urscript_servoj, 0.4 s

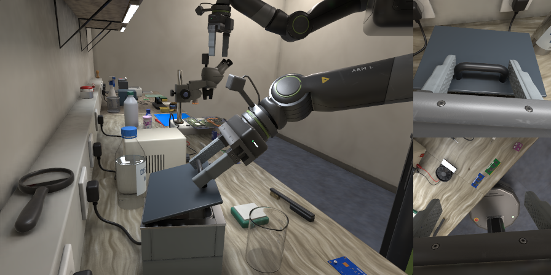R joints 62 -21 57 -4 -116 29, 596 69 1148, 0 0 -100, 0 -100 0, 110. L joints -18 43 93 2 -36 -125, 410 586 931, 64 41 -65, 53 -85 0, 69. Torso joints 905. Camera 223 974 1124, 39 -87 -29, -91 -42 4
servoj([1.0777, -0.3657, 0.9965, -0.0685, -2.0203, 0.5065]) # right
rq_move(0) # right
servoj([-0.3187, 0.7536, 1.6235, 0.0432, -0.6247, -2.1797]) # left
rq_move(96) # left
set_torso([0.905])

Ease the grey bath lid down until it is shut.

servoj([1.0788, -0.3656, 0.9944, -0.0681, -2.0191, 0.5070]) # right
servoj([-0.3246, 0.6794, 1.5638, -0.1361, -0.5351, -2.0825]) # left
rq_move(110) # left
